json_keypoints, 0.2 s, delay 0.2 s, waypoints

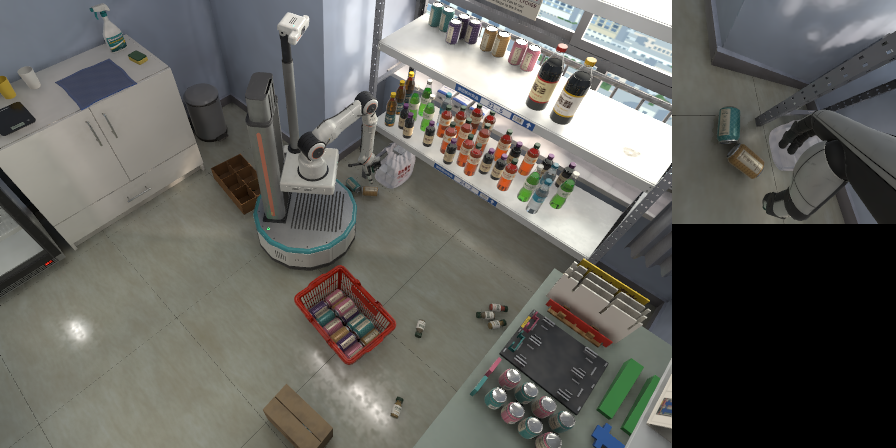R 390 338 233, 26 -10 -96, -1 99 -11, 84, tips 21 14 177, 34 119 178, 9 119 178, -14 57 94, -30 55 85. Base. Camera 329 -1603 2333, -5 59 -81, 100 9 1
{"arm": {"points": [359.0, 350.3, 348.6, 390.6, 285.9, 239.1, 389.1, 389.7, 227.5], "thumb": [21.0, 13.6, 177.0], "index": [34.0, 119.4, 178.4], "middle": [8.9, 119.4, 178.0], "ring": [-14.0, 57.0, 93.6], "little": [-30.4, 55.4, 84.5]}, "base": [0.0, 0.0, 0.000]}

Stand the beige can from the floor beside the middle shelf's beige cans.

{"arm": {"points": [348.5, 386.7, 312.9, 382.5, 322.4, 204.1, 381.1, 426.3, 192.5], "thumb": [21.1, 13.4, 177.0], "index": [33.9, 119.6, 178.4], "middle": [8.9, 119.6, 178.1], "ring": [-14.1, 57.9, 93.9], "little": [-29.6, 55.6, 84.7]}, "base": [0.1, 0.1, -0.001]}
